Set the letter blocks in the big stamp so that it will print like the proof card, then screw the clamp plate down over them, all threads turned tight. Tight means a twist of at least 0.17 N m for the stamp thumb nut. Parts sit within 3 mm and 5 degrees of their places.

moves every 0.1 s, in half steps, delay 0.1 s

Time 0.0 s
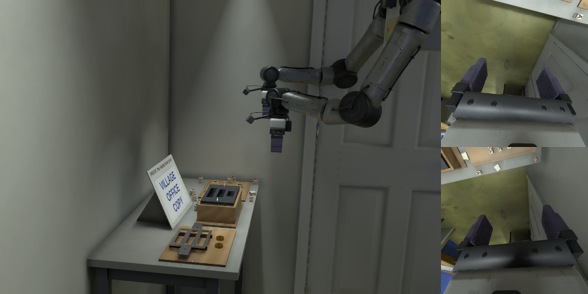C511 R554570791500600500514500599094e635521797 L554586691500600500514500599094e609541630

hold
B504500500
B516500500
B532500500
B546500501
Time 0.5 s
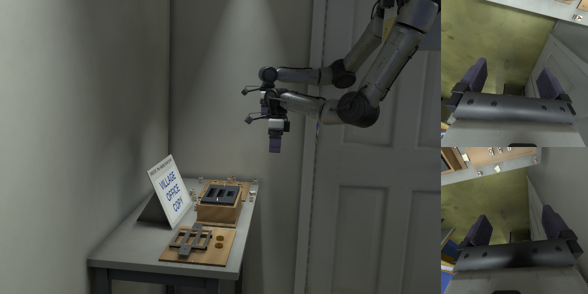C511 R551571792500600500514500599094e633521797 L551587691500600500514500599094e606541630

B555500501
B559500500
B559500500
B553500500
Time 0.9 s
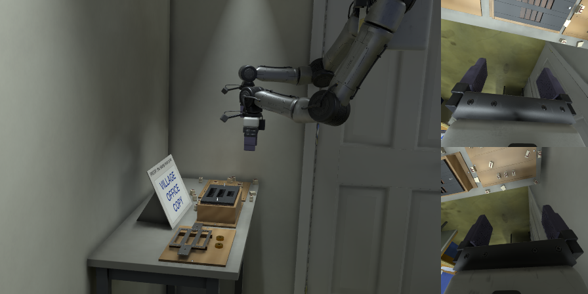C511 R527570795500600500514500599094e612521800 L528586694500600500514500599094e585541633

B542500501
B528500500
B512500501
B501500505
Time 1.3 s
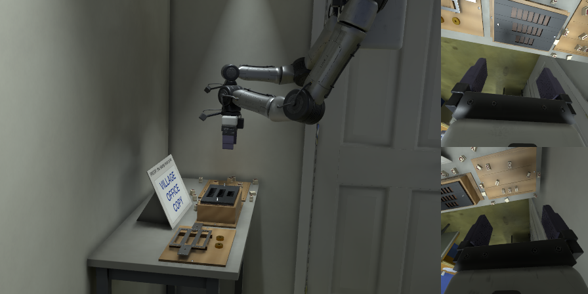C511 R511570797500600500513500599094e594521802 L511586696500600500513500599094e567541636

B498500513
B499500523
B500500533
B500500543
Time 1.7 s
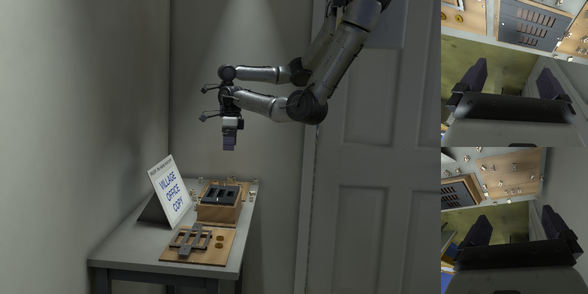C511 R507570792500600500509500600094e589521801 L512586691500600500509500600094e568541634

B500500551
B501500559
B501500566
B500499571
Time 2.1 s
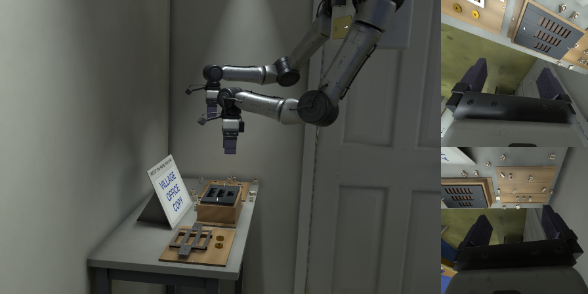C511 R491570772500600500493500600094e573521795 L511586674500600500493500600094e576541626

B500500576
B500500581
B500500584
B500500585
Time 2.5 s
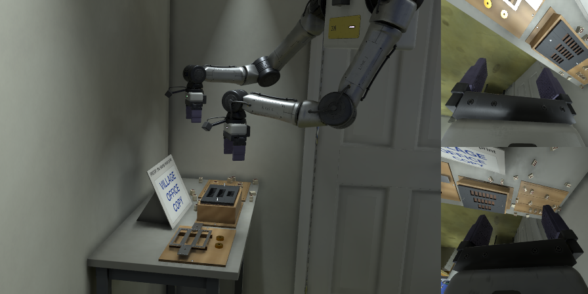C511 R474570740500600500471500596094e549521782 L515586649500600500471500596094e588541618

B500500585
B500500585
B500500583
B500500579
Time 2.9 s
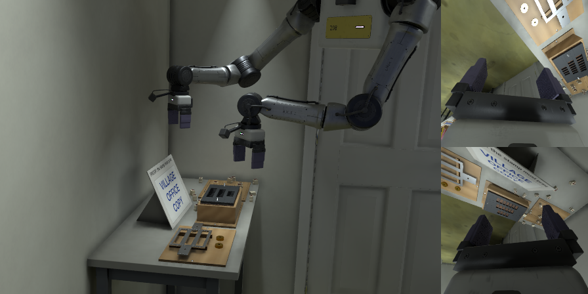C511 R464570702500600500449500586094e527521760 L526586624500600500449500586094e605541611

B500500575
B500500570
B500500563
B500500556
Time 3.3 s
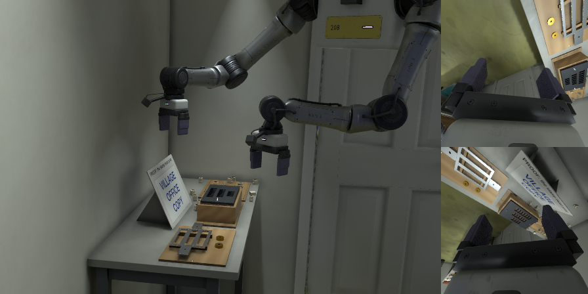C511 R463570668500600500432500573094e512521737 L541586605500600500432500573094e621541609

B500500547
B500500539
B500500530
B500500520
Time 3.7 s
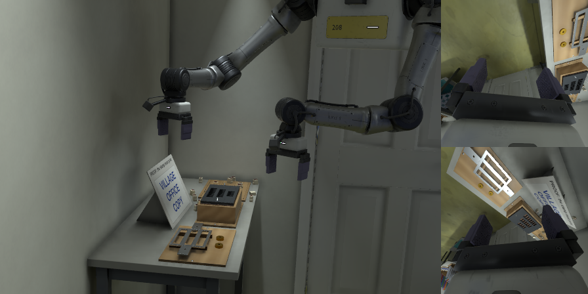C511 R466570647500600500423500564094e505521721 L551586595500600500423500564094e631541609

B500500510
hold
hold
hold
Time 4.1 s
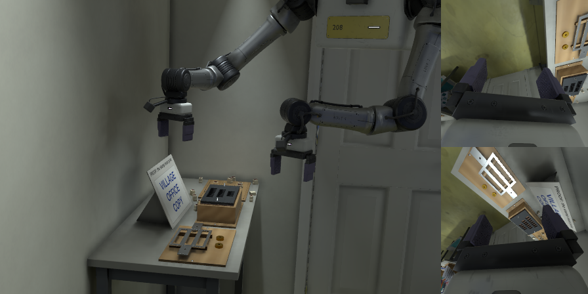C511 R467570643500600500421500562094e503521716 L554586593500600500421500562094e634541610

hold
R503500513500500500460
R506500528499502502460
R512500556497504501460
R515500580496506503500
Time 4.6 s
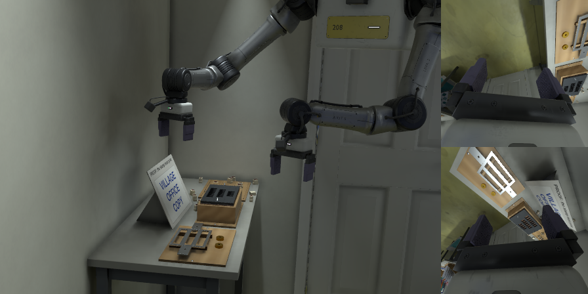C511 R467570646499600500422500562094e504521720 L554586593500600500421500562094e634541610

R516500605496508503460
R516500618495508504460
R514500626495508504460
R512500625495508504500
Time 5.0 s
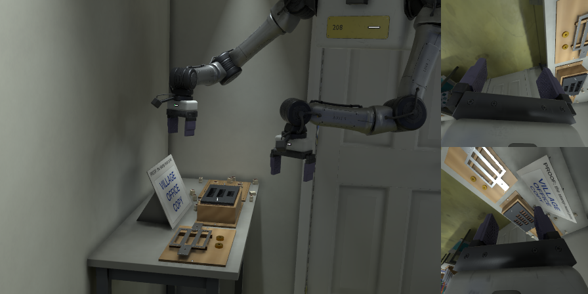C511 R470570666497600497425500566063e506517741 L554586593500600500421500562094e634541610

R506500624495508504500
R501502624495508504500
R499502625495510504500e537432591
R497500624496510503500e547444580
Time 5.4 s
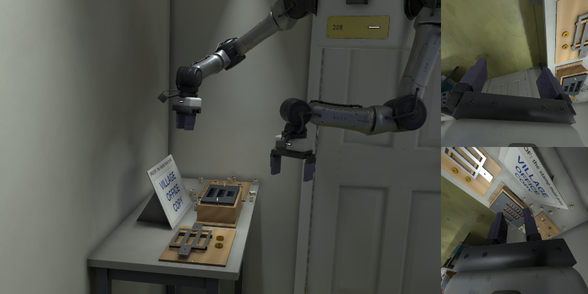C511 R471570692493600494429500570032e511502765 L554586593500600500421500562094e634541610

R492502624496508503500
R485502625495508504500
R482502623497510505500
R480500622497510505500e571502541
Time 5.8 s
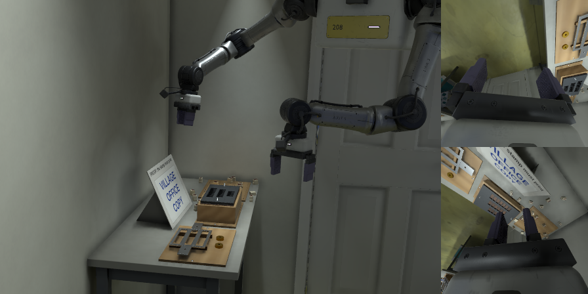C511 R469570718490599490433501575032e521493780 L554586593500600500421500562094e634541610

R475500622497508505500e578530527
R471502622497508505500e573540515
R467508620497510505500e548526507
R463516620497510505500
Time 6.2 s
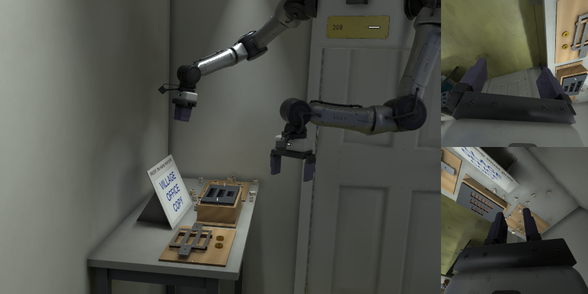C511 R463570743486598488438500579032e536496787 L554586593500600500421500562094e634541610

R457532619496508507500
R454548616496508507500
R458560604497508505500
R462560586498508504500
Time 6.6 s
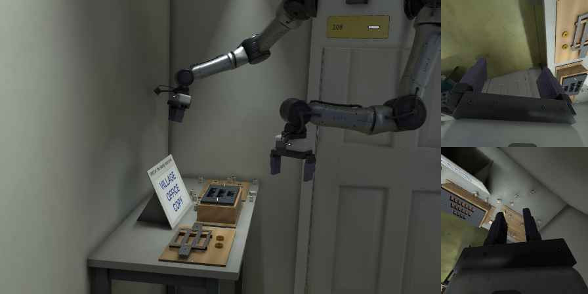C511 R454576768481597486443500582032e537499785 L554586593500600500421500562094e634541610

R470546559
R480530535501504503500
R489514517
R497506505
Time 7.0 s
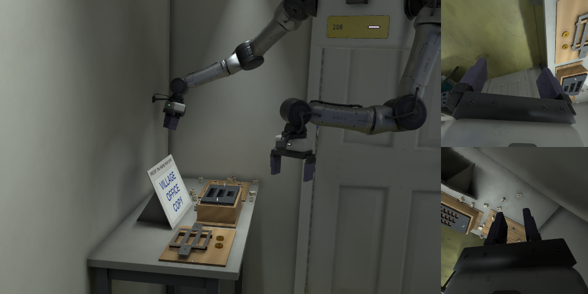C511 R448586781478597486447501585032e531505778 L554586593500600500421500562094e634541610

hold
hold
hold
hold
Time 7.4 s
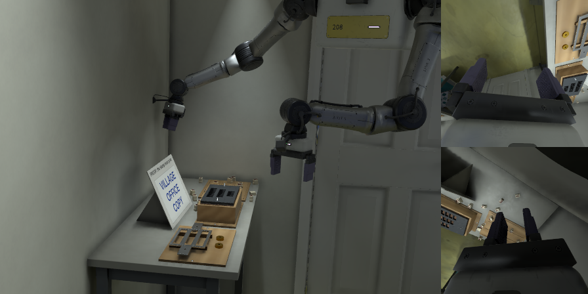C511 R447586782478597486447500585032e530506778 L554586593500600500421500562094e634541610

R498506499e497504501 L500506500e500508500
R500516500e497514501 L500514500e500516500
R500526500e500526500 L500526500e500528500
R500534500e500536500 L500534500e500536500
R500544500e499544497 L500546500e500542500
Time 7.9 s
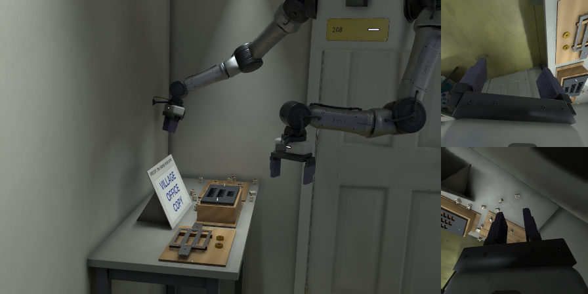C511 R447589782478597486447500585032e530508778 L554589593500600500421500562094e634544610

R500554500e496550494 L500552500e500544500
R501552498e498548495 L500552500e500544500
R500546500e498544499 L500546500e500544500
R501544503e498544499 L500544500e500544500
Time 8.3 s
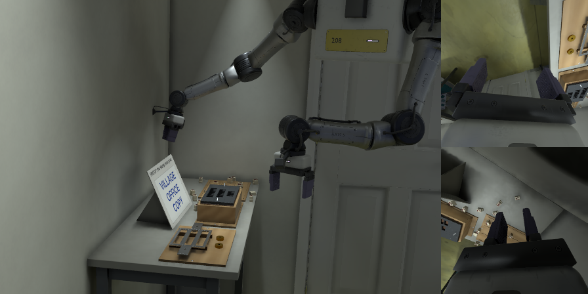C511 R447600782478597486447500585032e530518777 L554599593500600500421500562094e634553610

R499542502e500544500 L500542500e500544500
R501542498e500544500 L501542498e500544500
R500544500e500542500 L500544500e500544500
R500542500e500542500 L500542500e500544500
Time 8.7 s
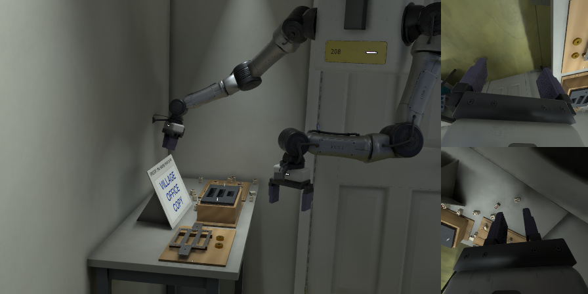C511 R447609782478597486447500585032e530527777 L554608593500600500421500562094e634562610

R500542500e500544500 L500544500e500544500
R500544500e500544500 L500544500e500544500
R500546500e498544499 L500546500e500544500
R500542500e500542500 L500540500e500544500
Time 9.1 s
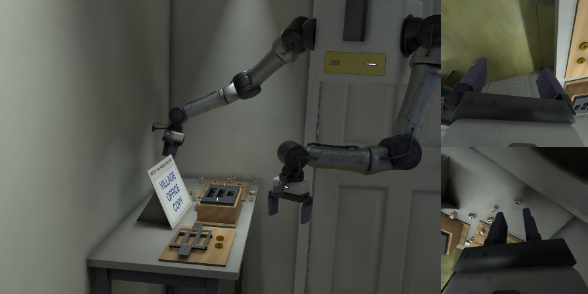C511 R447618782478597486447500585032e530536777 L554618593500600500421500562094e634571610

R500540500e500542500 L500540500e500542500
R500542500e500542500 L500540500e500542500
R500544500e498542499 L500544500e500542500
R500542500e500542500 L500544500e500544500
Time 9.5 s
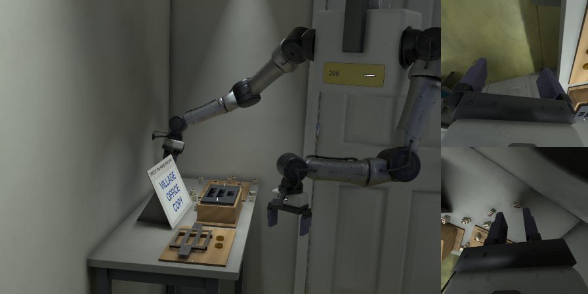C511 R447627782478597486447500585032e530545777 L554626593500600500421500562094e634580610

R500540500e502542501 L500540500e500544500
R500540500e502542501 L500540500e500544500
R500542500e500542500 L500540500e500544500
R500536500e502538505 L500536500e501542498
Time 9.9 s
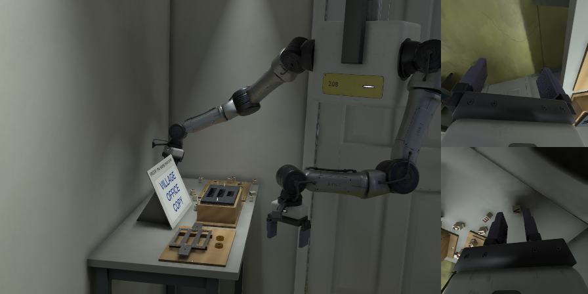C511 R447635782478597486447500585032e530554777 L554635593500600500421500562094e634589610

R500526500e504530506 L500526500e501536498
R500514500e502518505 L500516500e501522498
hold
hold
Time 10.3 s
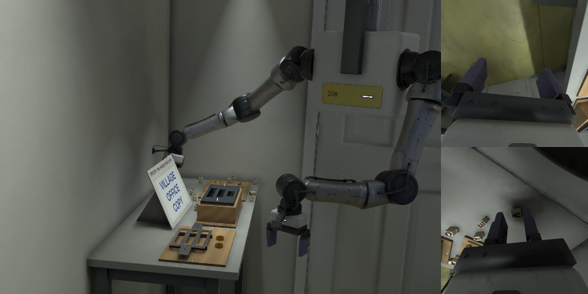C511 R447641782478597486447500585032e530560778 L554641593500600500421500562094e634596610

hold
hold
R497504501500502500500
R496504500500504500500
R494508499500504500500
